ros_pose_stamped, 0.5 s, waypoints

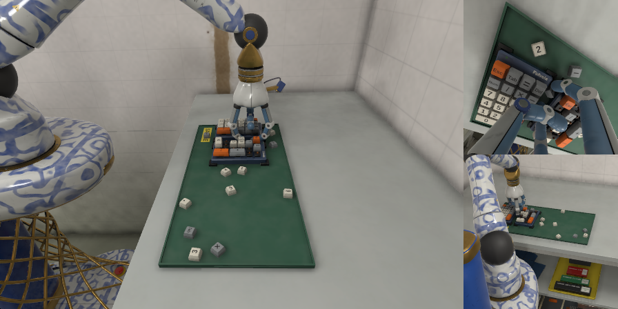R 576 140 26, 0 -1 -100, 0 -100 1, 40, tips 0 29 103, 25 14 147, -24 14 147. Base. Camera 554 -497 372, -4 84 -54, 100 3 -3
pose: {position: {x: 0.5764, y: 0.1400, z: 0.0263}, orientation: {x: 1.000, y: -0.001, z: 0.001, w: 0.005}}
gripper: {position: 0.0403}
thumb: {thumb_x: 0.0000, thumb_y: 0.0285, thumb_z: 0.1027}
index: {index_x: 0.0246, index_y: 0.0142, index_z: 0.1468}
middle: {middle_x: -0.0239, middle_y: 0.0137, middle_z: 0.1466}
base: {forward: 0.0000, left: 0.0000, turn_left: 0.000}

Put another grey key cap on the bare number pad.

pose: {position: {x: 0.5490, y: 0.1393, z: 0.0264}, orientation: {x: 1.000, y: -0.001, z: 0.000, w: 0.005}}
gripper: {position: 0.0394}
thumb: {thumb_x: 0.0000, thumb_y: 0.0286, thumb_z: 0.1027}
index: {index_x: 0.0239, index_y: 0.0135, index_z: 0.1467}
middle: {middle_x: -0.0235, middle_y: 0.0136, middle_z: 0.1465}
